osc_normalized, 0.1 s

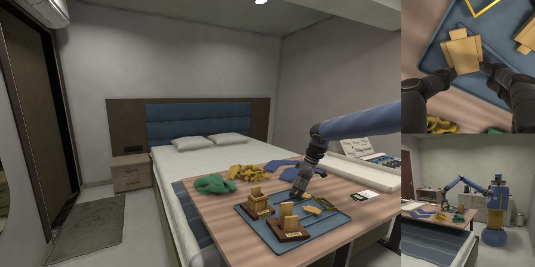R 526 -885 33, 20 17 -96, -43 90 7, 42, tips 0 -29 178, 15 26 179, -15 44 178. Base. Head -32 13. Camera 132 -58 524, 83 -51 -22, -52 -85 0

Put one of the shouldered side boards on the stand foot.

[0.000, 0.000, 0.000, 0.000, 0.000, 0.000, 0.65, 0.000, 0.000, 0.000, 0.000, 0.000, 0.000, 0.000, 0.000, 0.000, 0.000, 0.000, 0.000, 0.000, 0.000]
